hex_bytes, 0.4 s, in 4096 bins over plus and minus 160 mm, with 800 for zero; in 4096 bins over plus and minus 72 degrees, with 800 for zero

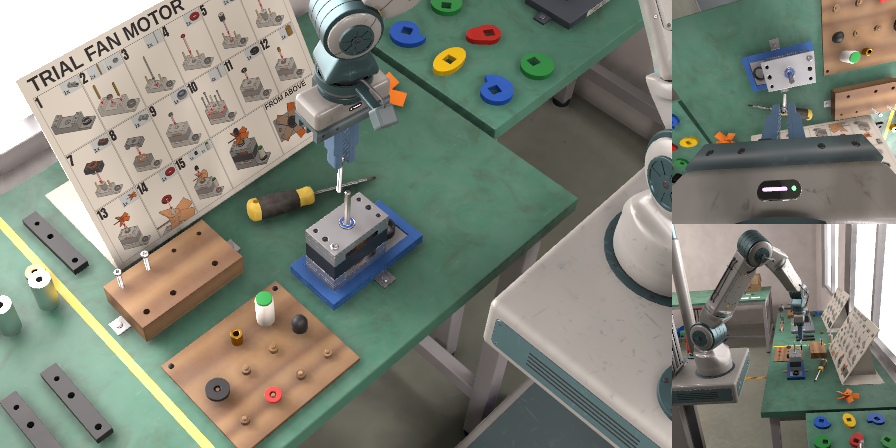R 10 925 844, -1 100 0, -81 -1 -59, 10. Base. Camera 1117, 0 78 62, 100 0 0

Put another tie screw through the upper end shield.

8866FA860808806774FFF800800800
